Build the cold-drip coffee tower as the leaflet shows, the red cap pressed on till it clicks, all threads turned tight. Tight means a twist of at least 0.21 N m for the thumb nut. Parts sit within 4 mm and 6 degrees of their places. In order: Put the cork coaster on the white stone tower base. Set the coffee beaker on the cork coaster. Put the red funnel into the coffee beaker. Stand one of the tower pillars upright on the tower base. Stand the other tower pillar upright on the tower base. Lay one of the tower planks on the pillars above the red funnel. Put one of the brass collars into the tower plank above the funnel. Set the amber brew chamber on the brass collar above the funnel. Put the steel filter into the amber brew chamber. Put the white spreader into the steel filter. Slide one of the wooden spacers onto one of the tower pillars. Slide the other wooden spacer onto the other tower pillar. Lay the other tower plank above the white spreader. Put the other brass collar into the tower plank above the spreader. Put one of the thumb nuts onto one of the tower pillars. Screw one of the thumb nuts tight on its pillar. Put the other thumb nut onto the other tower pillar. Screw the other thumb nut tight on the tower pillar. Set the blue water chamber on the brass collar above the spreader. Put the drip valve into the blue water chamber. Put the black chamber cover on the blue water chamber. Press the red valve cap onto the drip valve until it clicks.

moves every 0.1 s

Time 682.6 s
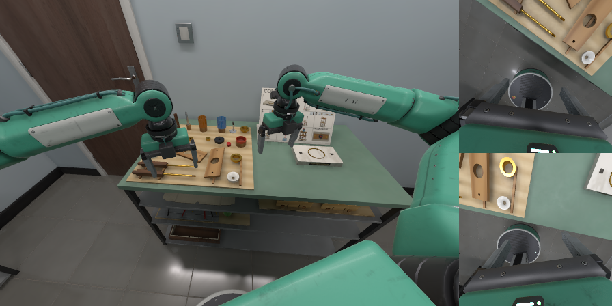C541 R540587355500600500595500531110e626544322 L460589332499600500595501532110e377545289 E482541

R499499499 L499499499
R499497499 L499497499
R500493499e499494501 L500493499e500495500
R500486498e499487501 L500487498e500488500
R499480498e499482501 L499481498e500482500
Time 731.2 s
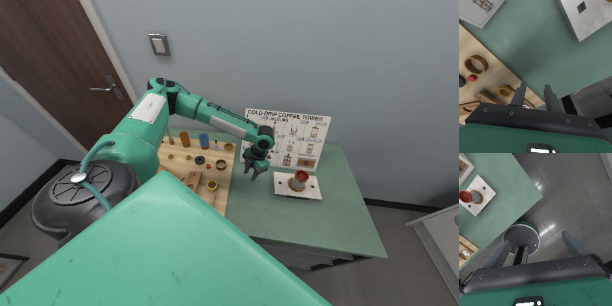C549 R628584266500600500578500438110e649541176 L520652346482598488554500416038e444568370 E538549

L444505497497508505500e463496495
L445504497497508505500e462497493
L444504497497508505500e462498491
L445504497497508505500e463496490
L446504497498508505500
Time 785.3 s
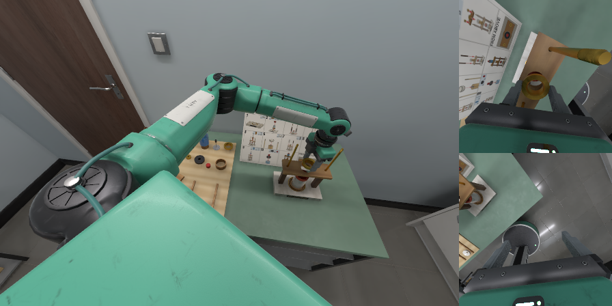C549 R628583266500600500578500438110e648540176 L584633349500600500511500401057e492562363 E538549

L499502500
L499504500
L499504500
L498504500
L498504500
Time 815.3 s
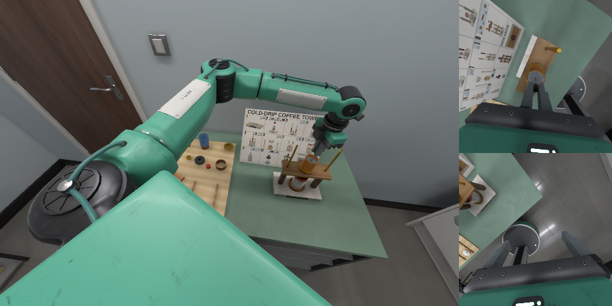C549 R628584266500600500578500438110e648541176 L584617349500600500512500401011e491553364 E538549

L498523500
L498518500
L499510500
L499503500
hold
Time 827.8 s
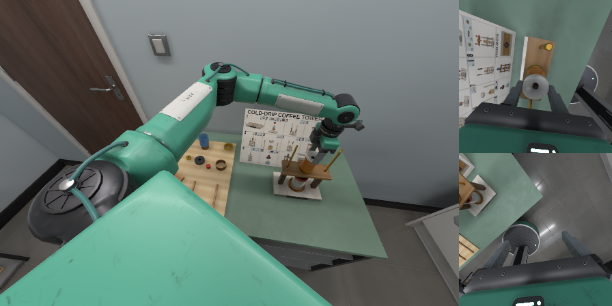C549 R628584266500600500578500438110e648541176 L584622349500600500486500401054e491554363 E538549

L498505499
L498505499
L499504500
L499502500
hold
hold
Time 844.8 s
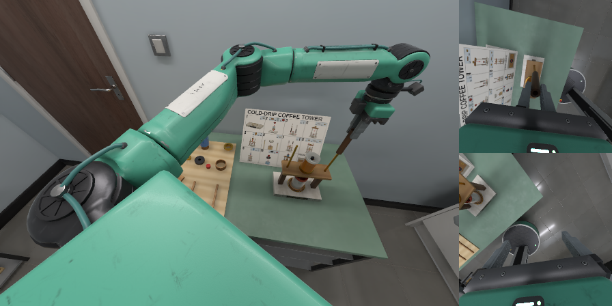C549 R628584266500600500578500438110e648541176 L603591347503600496486497401019e507541354 E538549

L498504500
L498504500
L498504500
hold
hold
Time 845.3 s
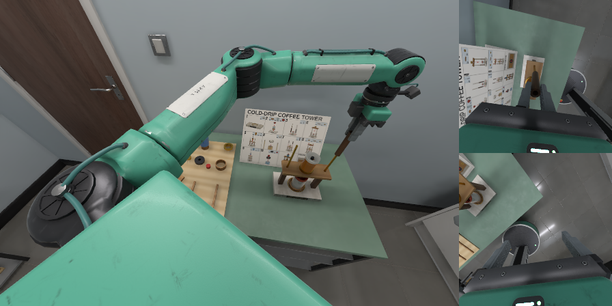C549 R628584266500600500578500438110e648541176 L603593347503600496486497401019e507543354 E538549

hold
L501508498502500502500
L502519496504500503500
L502528496
L500531498502500501500e504514498
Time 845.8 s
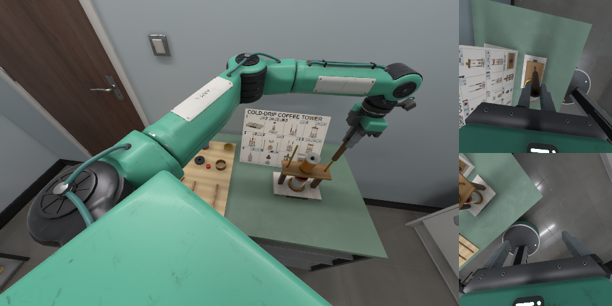C549 R628584266499600500578500438110e648541176 L604602346500600500486500401019e509546353 E538549

L498533500e503516499
L497533500500500500500e504517499
L498530500
L498527499
L499519499
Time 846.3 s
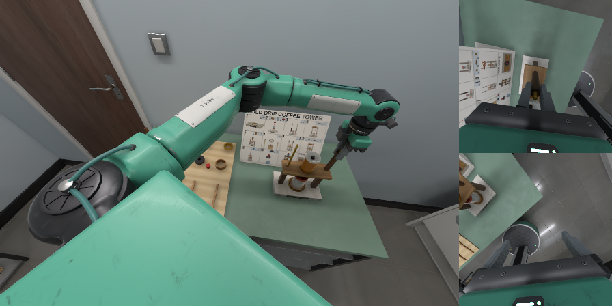C549 R628583266499600500578500438110e648541176 L604618346500600500486500401019e510553353 E538549

L498511500
L498504500
hold
hold
L499499500500500500514
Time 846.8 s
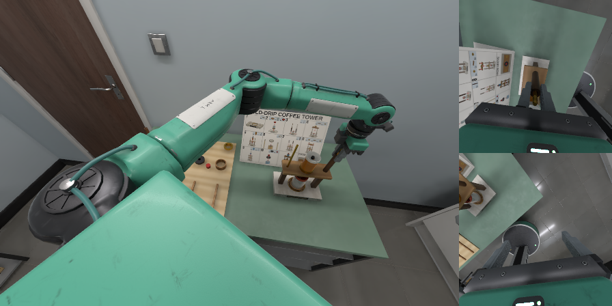C549 R628583266500600500578500438110e648541176 L604620346500600500486500401021e510555353 E538549

hold
hold
L498499499
L498493499
L498483500
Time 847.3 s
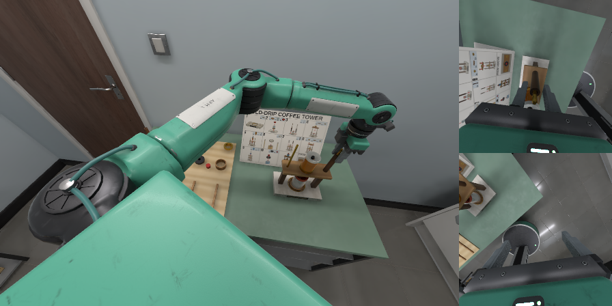C549 R628583266499600500578500438110e648541176 L604619346500600500486500401033e510554353 E538549

L498472500
L499463500e501481498
L494465501500500500503e496482501
L486476504e489488506
L474488509e478495513
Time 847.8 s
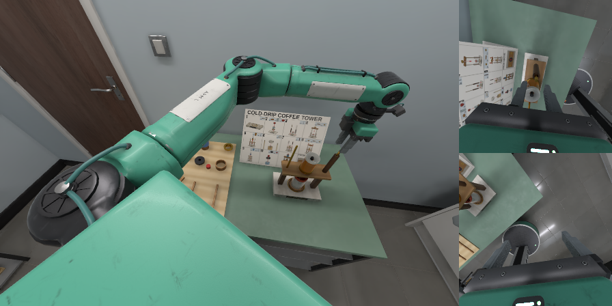C549 R628585266500600500578500438110e648541176 L600605347500600500486500401036e507547355 E538549

L461493513e466495519
L452495516500500500505
L448496517
L449494517499500500503
L449495518e454498515
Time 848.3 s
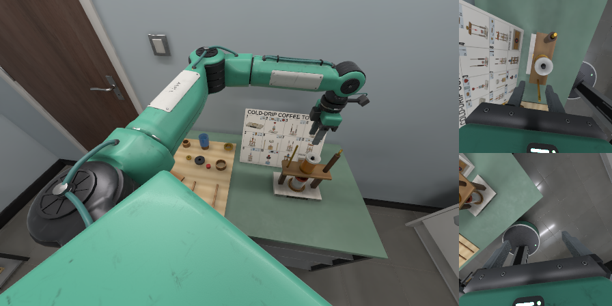C549 R628584266500600500578500438110e648541176 L576602356500600500486500401044e484545365 E538549

L448497518e451499513
L449499517e451501510
L448503518e453502507
L449508517
L450510517
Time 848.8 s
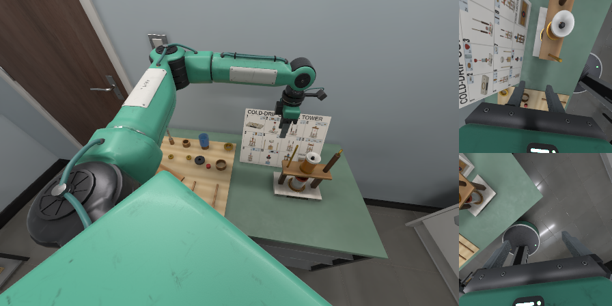C549 R628584266499600500578500438110e648541176 L549604366500600500486500401044e457545370 E538549

L450512517
L451512517
L451511517e456506495
L450511517e454503492
L450511517
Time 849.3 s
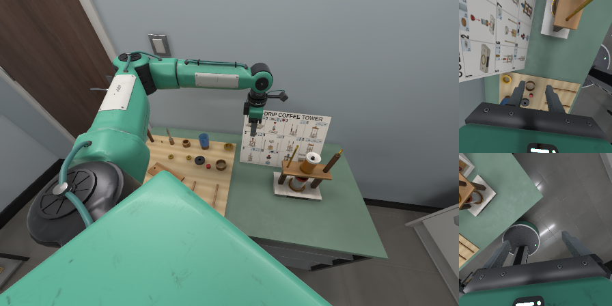C549 R628584266499600500578500438110e649541176 L522610376500600500486500401044e431549368 E538549

L451511517
L452511517
L450512517
L451511516
L452511516501500500500e465503482
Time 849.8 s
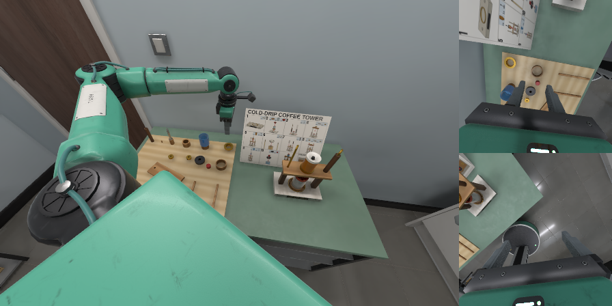C549 R628584266500600500578500438110e649541176 L496617386500600500486500401044e408554360 E538549

L451511517e466502481
L451511517
L451512517
L451512517
L451511517
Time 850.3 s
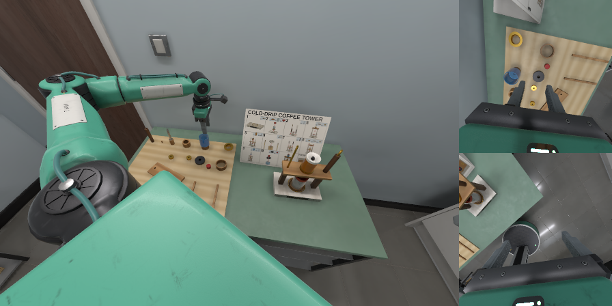C549 R628584266500600500578500438110e649541176 L470624395500600500486500401044e391556349 E538549

L451511517
L451511517
L451511517
L452510517
L452511517
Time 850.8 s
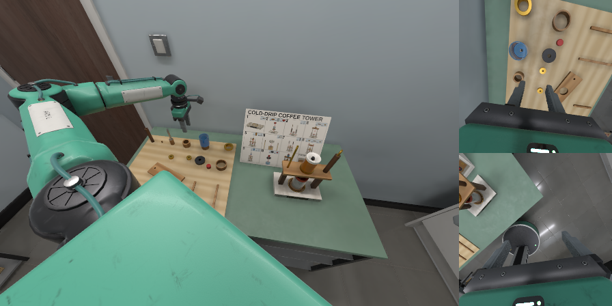C549 R628584266500600500578500438110e649541176 L444631405500600500486500401044e380557339 E538549

L451511518
L450511517
L451511517
L451511517
L452510517
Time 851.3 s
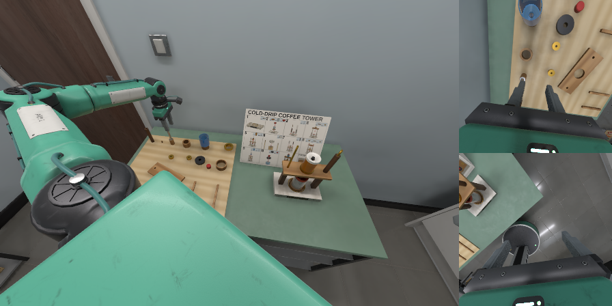C549 R629584266500600500578500438110e649541176 L417637415500600499486499401044e376557334 E538549

L451511517
L451511517
L452511517
L451511517
L452510516
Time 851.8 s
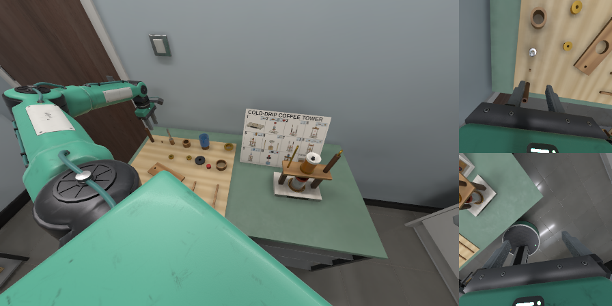C549 R629584266500600500578500438110e649541176 L391644425501600499486499401044e378558336 E538549

L454510516
L460508514
L470506510501500501500
L483502505e509502510
L493499501e504499505
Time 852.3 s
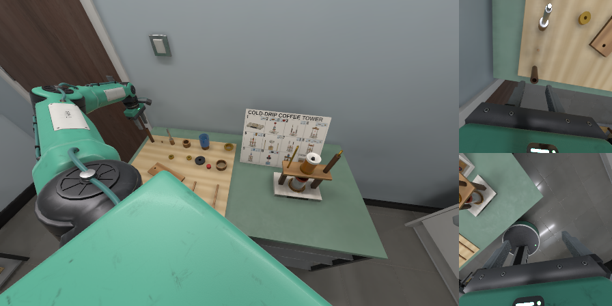C549 R629584266500600499578500438110e649541175 L375648430500600499486499401044e384561342 E538549

L499498500e503499502
hold
hold
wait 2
L501498498
L502498498
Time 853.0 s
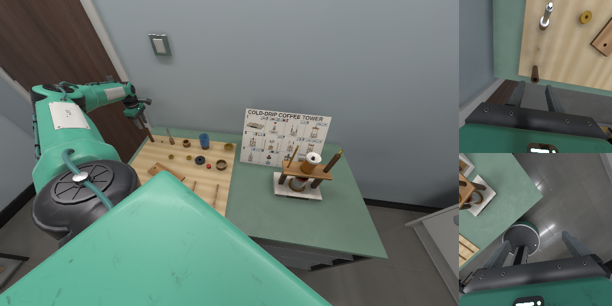C549 R629584266500600499578500438110e649541176 L375648431500600500486500401044e384560343 E538549

L502498498
hold
hold
L502505499
L504512499
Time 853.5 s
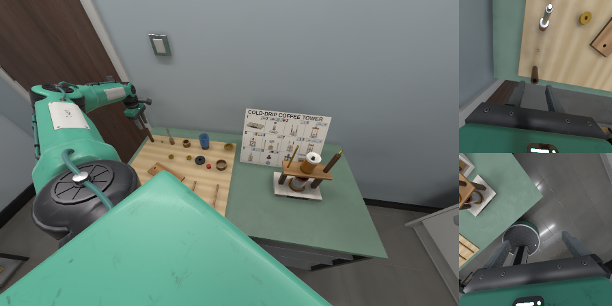C549 R629584266500600500578500438110e649541176 L376648431500600500486500401044e384560343 E538549

L503517499
L501519499
L500518499
L500513499
L500506498
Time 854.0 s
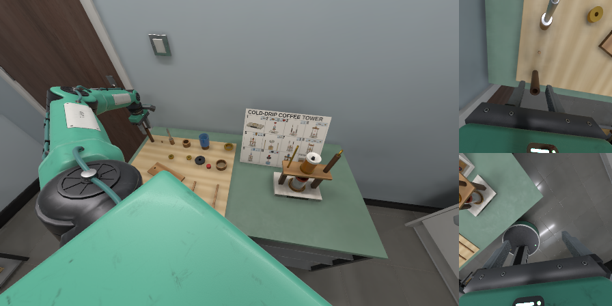C549 R629584266500600499578500438110e649541176 L376658431500600500486500401044e388564346 E538549

hold
hold
L500498499
L500499499500499500470
hold
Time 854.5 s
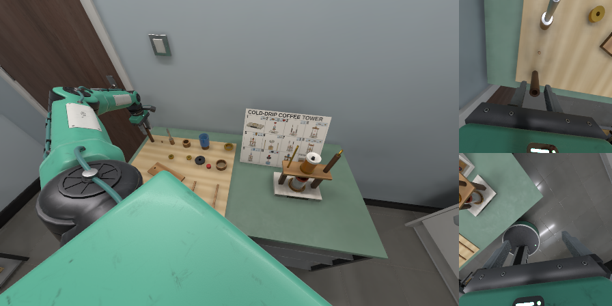C549 R629584266500600500578500438110e649541176 L376659431500600500486500401027e389564346 E538549

hold
hold
hold
L500498499501500500494
hold
hold
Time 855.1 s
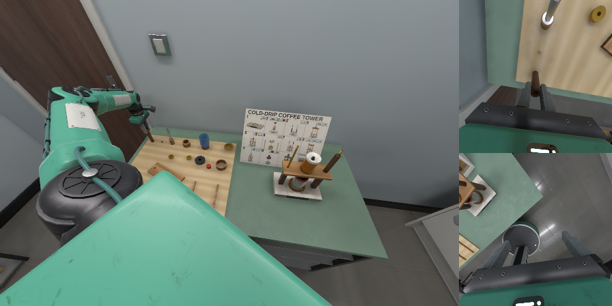C549 R629584266500600499578500438110e649541176 L376659431500600500487500401019e388564346 E538549

hold
L501489498
L501480498
L503472497
L506468496
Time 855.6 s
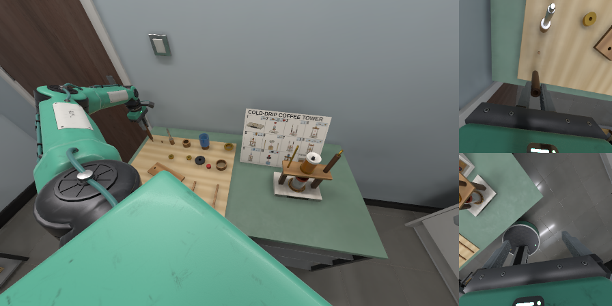C549 R629584266500600499578500438110e649541176 L377650430500600501487501401019e385561343 E538549

L513464493
L521462490
L529461487
L535462484
L539465482
